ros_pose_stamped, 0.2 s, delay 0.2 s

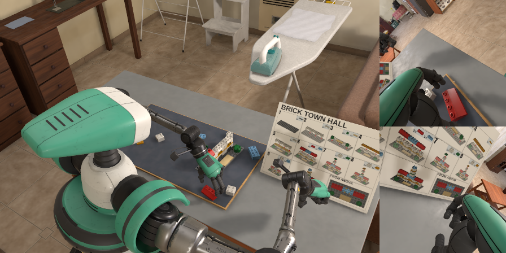R 564 -354 102, 1 1 -100, 98 -22 1, 19, tips 17 23 106, 17 70 108, 6 43 74, -10 40 66, -21 39 60. L 395 -27 53, 0 0 -100, -4 100 0, 75, tips 15 -2 124, 24 -92 126, 7 -92 125, -10 -40 66, -22 -39 59. Base. Camera -217 -744 1148, 46 61 -64, 75 -65 -8
right_pose: {position: {x: 0.5641, y: -0.3535, z: 0.1017}, orientation: {x: -0.779, y: -0.626, z: -0.005, w: 0.001}}
right_gripper: {position: 0.0186}
right_thumb: {thumb_x: 0.0171, thumb_y: 0.0233, thumb_z: 0.1063}
right_index: {index_x: 0.0168, index_y: 0.0702, index_z: 0.1081}
right_middle: {middle_x: 0.0063, middle_y: 0.0435, middle_z: 0.0741}
right_ring: {ring_x: -0.0095, ring_y: 0.0404, ring_z: 0.0665}
right_little: {little_x: -0.0214, little_y: 0.0392, little_z: 0.0600}
left_pose: {position: {x: 0.3954, y: -0.0272, z: 0.0533}, orientation: {x: 0.018, y: -1.000, z: 0.002, w: 0.001}}
left_gripper: {position: 0.0752}
left_thumb: {thumb_x: 0.0147, thumb_y: -0.0018, thumb_z: 0.1243}
left_index: {index_x: 0.0241, index_y: -0.0921, index_z: 0.1256}
left_middle: {middle_x: 0.0066, middle_y: -0.0919, middle_z: 0.1251}
left_ring: {ring_x: -0.0101, ring_y: -0.0404, ring_z: 0.0660}
left_little: {little_x: -0.0215, little_y: -0.0394, little_z: 0.0592}
base: {forward: 0.0000, left: 0.0000, turn_left: 0.000}

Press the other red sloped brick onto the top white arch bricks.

right_pose: {position: {x: 0.5640, y: -0.3536, z: 0.1018}, orientation: {x: -0.779, y: -0.626, z: -0.005, w: 0.001}}
right_gripper: {position: 0.0188}
right_thumb: {thumb_x: 0.0176, thumb_y: 0.0228, thumb_z: 0.1067}
right_index: {index_x: 0.0169, index_y: 0.0709, index_z: 0.1081}
right_middle: {middle_x: 0.0062, middle_y: 0.0434, middle_z: 0.0748}
right_ring: {ring_x: -0.0095, ring_y: 0.0404, ring_z: 0.0666}
right_little: {little_x: -0.0213, little_y: 0.0392, little_z: 0.0600}
left_pose: {position: {x: 0.3953, y: -0.0269, z: 0.0347}, orientation: {x: 0.021, y: -1.000, z: 0.001, w: -0.002}}
left_gripper: {position: 0.0748}
left_thumb: {thumb_x: 0.0148, thumb_y: -0.0026, thumb_z: 0.1243}
left_index: {index_x: 0.0241, index_y: -0.0923, index_z: 0.1255}
left_middle: {middle_x: 0.0065, middle_y: -0.0915, middle_z: 0.1251}
left_ring: {ring_x: -0.0101, ring_y: -0.0404, ring_z: 0.0662}
left_little: {little_x: -0.0214, little_y: -0.0391, little_z: 0.0591}
